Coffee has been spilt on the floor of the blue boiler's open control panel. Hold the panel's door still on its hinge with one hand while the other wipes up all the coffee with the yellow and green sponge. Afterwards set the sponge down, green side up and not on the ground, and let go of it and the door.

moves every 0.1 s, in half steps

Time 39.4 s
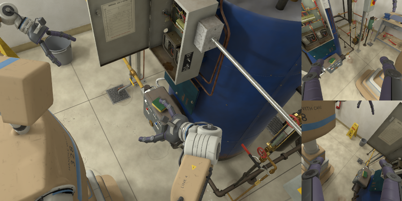C556 R506689358437554556546467583126t500426646i500574647e515659269 L418690438579557480478496403126t500575646i500426647e321689441

R498498496 L498498496
hold
L498496498498498502500
L500496498494494504500
L500498500488490508500e502482504
L500498500482488512500
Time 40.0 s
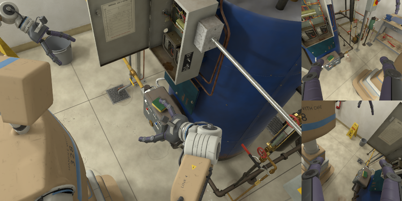C556 R506689358437554556546467583126t500426646i500574647e515659269 L418690438578559480483490402126t500575646i500426647e322687441

L502498500478484514500e506472508
L502498502476480516500
L504498502472476518500e508466510
L506498502466474520500
L508500502462470524500e518460518
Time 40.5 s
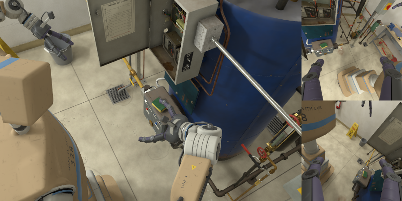C556 R506689358437554556546467583126t500426646i500574647e515659269 L419690440571567478509461409126t500575646i500426647e324678444

L510502502462466526500e522458518
L514504500458464528500e524462522
L516504500454460528500e532466524
L518506498454458530500e534472528
L520510496452456532500e536474528
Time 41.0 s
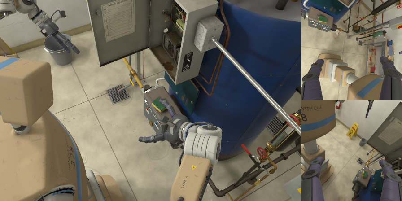C556 R506690358437554556546467583126t500426646i500574647e515660269 L423692440561575473549438438126t500575646i500426647e332668450

L520512496450454532500e540480528
L522514496448452534500e542490532
L522518494448450536500e544496532
L520520494446448538500e540500528
L520522494446446540500e540506528
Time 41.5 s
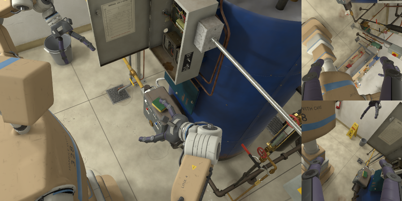C556 R506689358437554556546467583126t500426646i500574647e515660269 L430698440548577459586450508126t500575646i500426647e343665458

L518524494446446542500e536514528
L516526494448446542500e534518524
L512526496450448542500e528520520
L508528498450448542500e524522516
L506528500452448542500e520524512
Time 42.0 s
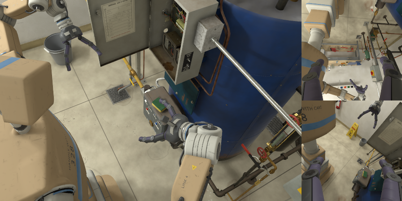C556 R506689358437554556546467583126t500426646i500574647e515659269 L434706439542571444577504563126t500575646i500426647e351671464

L504528502456450542500e518524510
L500526502458454542500e514520508
L498524502462456540500e508518506
L498524504464458538500e506518504
L496520504468464534500
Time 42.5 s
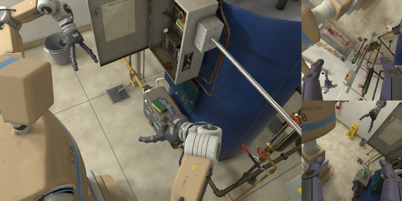C556 R506689358437554556546467583126t500426646i500574647e515660269 L434713441541565437539550577126t500575646i500426647e354678466

L494518504474468530500
L494516504478472526500
L494512502480478522500
L494508500486482516500
L494506500490488512500
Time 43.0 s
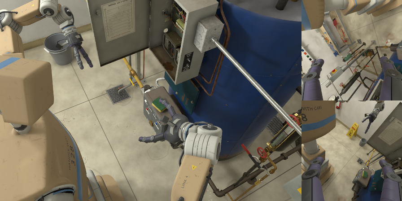C556 R506689358437554556546467583126t500426646i500574647e515660269 L433718443543561434504572569126t500575646i500426647e353682466

L496502498494494508500
hold
hold
hold
hold
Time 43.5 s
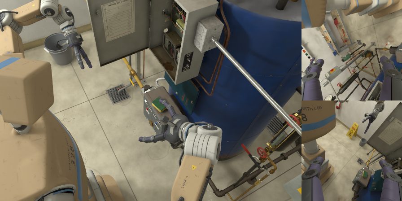C556 R506689358437554556546467583126t500426646i500574647e515660269 L433718443542561433502573568126t500575646i500426647e353682466

hold
L496494494
hold
L496496494
hold
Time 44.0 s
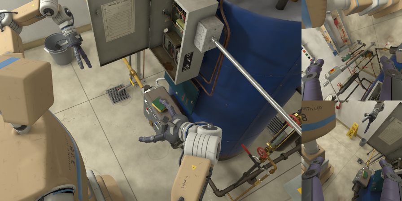C556 R506689358437554556546467583126t500426646i500574647e515660269 L433718443542561433502573568126t500575646i500426647e353682466

hold
hold
L500498496498496500500
L502500494490490500500
L506504494480482502500
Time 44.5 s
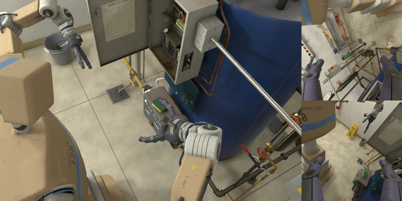C556 R506689358437554556546467583126t500426646i500574647e515660269 L433718442545558432498577564126t500575646i500426647e352685465

L508508496468472506500
L508512498456464508500e474562482
L508514502446458510500e468574470
L504516508438452512500e462586458
L500516516430448512500e458592442
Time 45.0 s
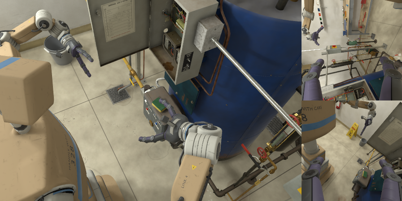C556 R506689358437554556546467583126t500426646i500574647e515660269 L436722444565533431475594522126t500575646i500426647e344704459

L492520524420444514500e454592426
L482522530416444514500e456584414
L470526536414446512500e457576404
L460530538416450510500e461562400
L452532538420454506500e467550398
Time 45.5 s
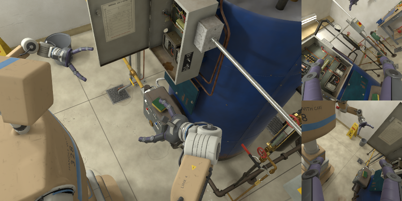C556 R506689358437554556546467583126t500426646i500574647e515660269 L430729455594496466477567430126t500575646i500426647e331726434

L448530534428458504500e475536404
L448530528438464502500e482526412
L454524520452472500500e490518428
L464518514464478498500e494512446
L478510506478486498500e496504468
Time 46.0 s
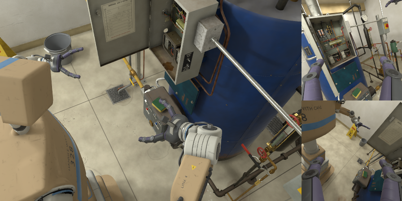C556 R506689358437554556546467583126t500426646i500574647e515659269 L418736463599488497501526403126t500575646i500426647e326732412

L488502500e498502486
L496498498
hold
hold
L512502516490498510500
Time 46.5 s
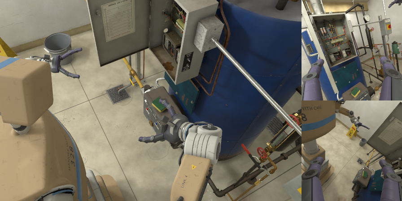C556 R506689358437554556546467583126t500426646i500574647e515659269 L418737464599489499502523403126t500575646i500426647e326732410

L526510536478496522500
L532514546474494528500
L534514546476494526500
L544510540480496522500
L552506534486496516500
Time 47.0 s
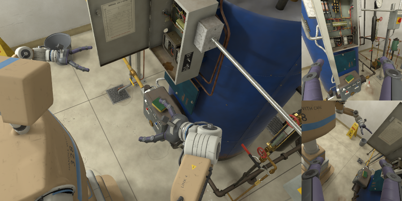C556 R506689358437554556546467583126t500426646i500574647e515659269 L429741477599511503503502400126t500575646i500426647e330731423

L558502522492496510500
L556498506
L542494486
L530494468502496500500
L528496454502494500500
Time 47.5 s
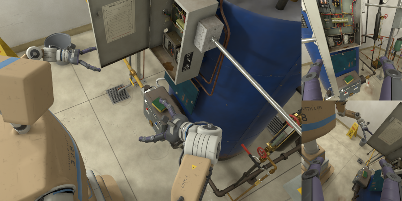C556 R506689358437554556546467583126t500426646i500574647e515660269 L441742475599514506506500400126t500575646i500425646e336735428

L532496448500492500500
L536496448500492500500i500502501
L538498450500492498500i500502501
L540498452500492498500
L542498452500492500500i500502501
